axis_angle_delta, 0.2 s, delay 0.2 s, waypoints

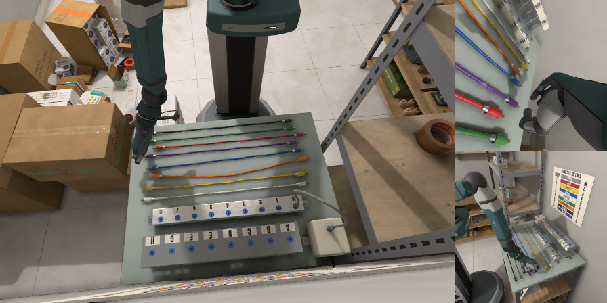R 504 -344 37, -4 -38 -92, 98 -20 4, 12, tips 18 28 107, 18 66 108, 7 43 74. Base. Camera 884 -10 827, -44 -3 -90, -1 100 -3

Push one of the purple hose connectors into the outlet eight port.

position: 0.0 0.0 -2.0; rotation: 0.52 -0.59 0.62 0.2; gripper: 1.2; thumb: 0.0 0.0 0.0; middle: 0.0 0.0 0.0
base: 0.0 0.0 0.0
